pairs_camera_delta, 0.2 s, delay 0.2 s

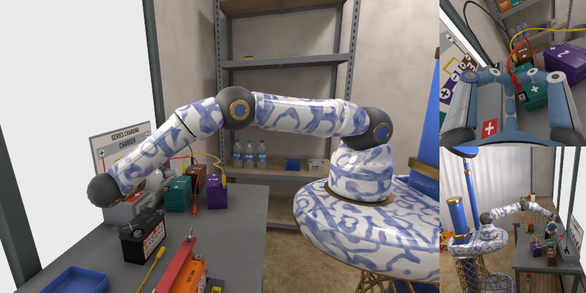R -173 79 720, 27 -6 96, 59 80 -12, 7, tips 0 -11 130, 11 9 132, -9 -1 130. Base. Camera 393, -4 -97 -26

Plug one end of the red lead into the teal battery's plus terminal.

position x=-2 y=+1 z=+10 rotation rx=+0.0 ry=-0.3 rz=+0.1 grip=-7 thumb thumb_x=+0 thumb_y=+7 thumb_z=-5 index index_x=-12 index_y=-15 index_z=-13 middle middle_x=+14 middle_y=+4 middle_z=-7
